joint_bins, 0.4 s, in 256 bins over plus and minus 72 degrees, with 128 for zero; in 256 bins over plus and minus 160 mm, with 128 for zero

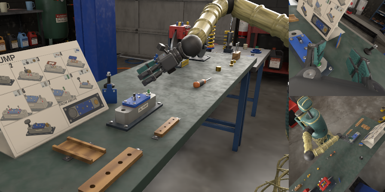R joints 112 32 67 123 38 55 91, 746 72 120, 75 37 -54, 44 -90 0, 72. Torso joints 468. Camera 326 1094 453, 35 -87 -36, -93 -38 0

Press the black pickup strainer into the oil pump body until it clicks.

125 135 123 117 125 117 122 164 128
